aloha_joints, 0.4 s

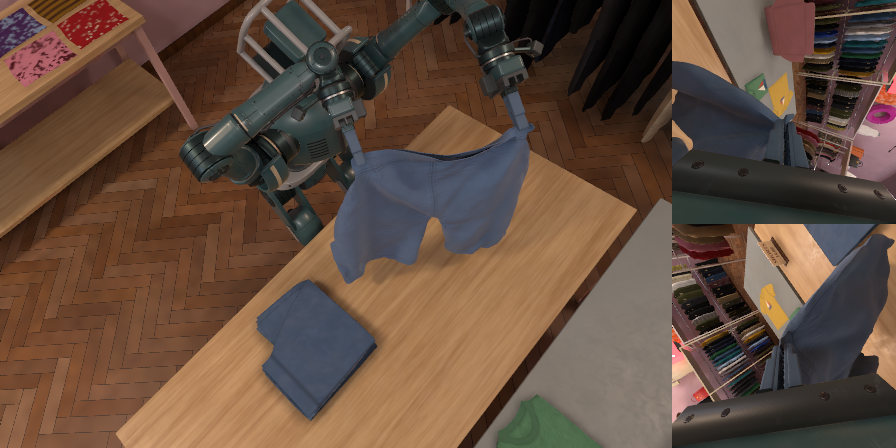R joints 158 28 -98 99 -81 107 3, 390 -149 1364, 72 -34 -61, -49 38 -79, 4. L joints 144 30 -111 75 -65 54 -79, 588 110 1371, 76 -39 -52, 40 -35 85, 4. Torso joints 366. Base. Camera 817 -534 2135, -41 28 -87, 72 68 -12
[2.519, 0.532, -1.945, 1.305, -1.126, 0.936, -1.378, 0.04, 2.757, 0.481, -1.712, 1.734, -1.410, 1.860, 0.057, 0.03, 0.366, 0.000, 0.000, 0.000]

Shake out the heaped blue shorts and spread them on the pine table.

[2.521, 0.529, -1.951, 1.302, -1.128, 0.938, -1.354, 0.00, 2.759, 0.470, -1.715, 1.721, -1.412, 1.870, 0.049, 0.05, 0.366, 0.000, 0.000, 0.000]
